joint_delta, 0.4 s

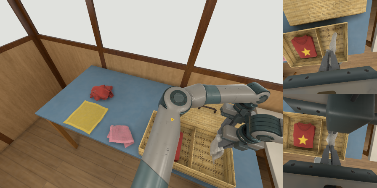R joints 119 20 -107 112 -77 71 -92, 547 -22 1039, 17 4 -98, 0 -100 -4, 8. L joints 107 6 -101 72 116 -94 -116, 622 -22 1039, -17 5 -98, 0 -100 -5, 8. Torso joints 666. Base. Camera 168 255 1658, 64 25 -72, 37 -93 1

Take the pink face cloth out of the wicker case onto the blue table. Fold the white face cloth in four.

R548446546418578567467496 L552544521500538454472497 B500500500
